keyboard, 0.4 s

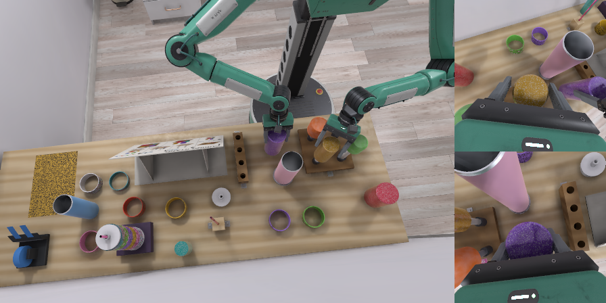R 154 1050 411, 3 92 -38, -100 0 -6, 73. L 338 979 342, -30 80 -52, -87 -1 49, 80. Base. Camera 1975, -4 95 32, 100 4 0

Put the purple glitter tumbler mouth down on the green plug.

R> d11 r89 q1 x6 L> d32 r62 s22 i1 q3 z28
